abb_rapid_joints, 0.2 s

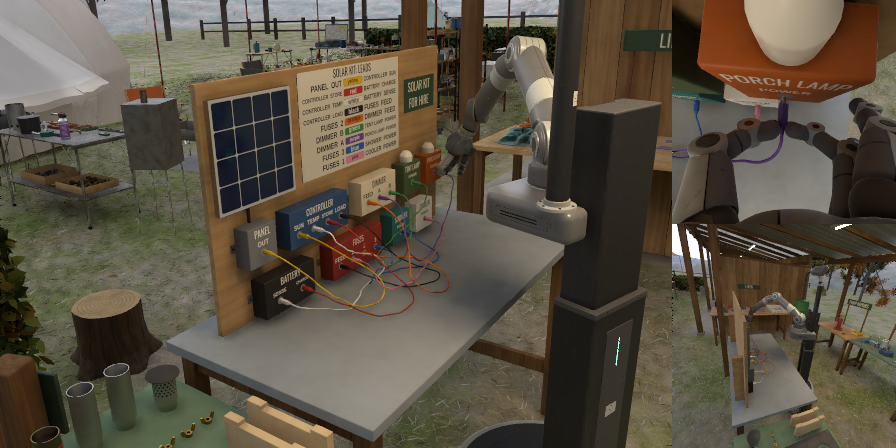R joints 36 54 11 76 12 41 11, 761 -279 219, 44 17 -88, 34 -94 -1, 6, tips 0 -17 159, 30 94 177, 0 12 161, -30 104 173. Torso joints 897. Base. Camera -923 1365 851, 78 -53 -33, -57 -82 -4
MoveAbsJ [36.0,54.0,10.9,75.7,12.4,40.6,11.4], vmax, fine, tool0;
g_MoveTo 5.5;
Set_thumb [0.0,-17.3,158.5];
Set_index [30.3,93.6,176.6];
Set_middle [0.0,11.5,160.7];
Set_ring [-30.3,104.0,172.9];
Set_torso [897.4];
Set_base [0.0,0.0,0.0];

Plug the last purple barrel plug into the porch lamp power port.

MoveAbsJ [35.7,54.3,10.7,75.1,12.3,40.9,11.7], vmax, fine, tool0;
g_MoveTo 0.0;
Set_thumb [0.0,-9.8,154.0];
Set_index [30.3,94.3,175.9];
Set_middle [0.0,0.0,154.1];
Set_ring [-30.3,107.6,170.3];
Set_base [0.1,0.0,0.0];
